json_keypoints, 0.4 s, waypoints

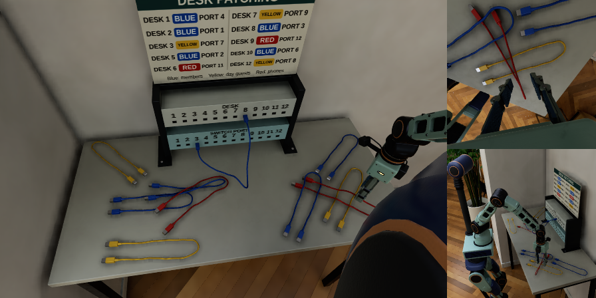R 449 -209 85, 1 -1 -100, 77 -63 1, 48. Base. Camera -2 252 820, 64 -1 -77, 1 -100 2
{"arm": {"points": [447.4, -208.1, 204.8, 422.4, -187.5, 84.4, 475.0, -230.6, 85.2]}, "base": [0.0, 0.0, 0.000]}

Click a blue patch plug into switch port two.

{"arm": {"points": [447.6, -208.5, 219.5, 422.1, -187.5, 99.2, 474.7, -230.6, 99.7]}, "base": [0.2, 0.0, 0.000]}
